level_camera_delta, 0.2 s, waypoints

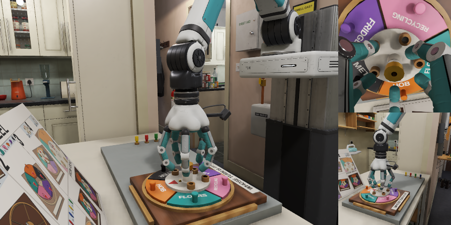R 39 216 536, 0 100 0, -69 0 -72, 68, tips 0 -48 147, 36 -12 147, 24 33 147, -23 31 147, -37 -12 147. Base. Camera 319, 0 16 99, 100 3 0

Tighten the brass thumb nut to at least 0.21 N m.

R500500501500450500490t500511500i498501500m498496500r502498500l503500500 B500500500
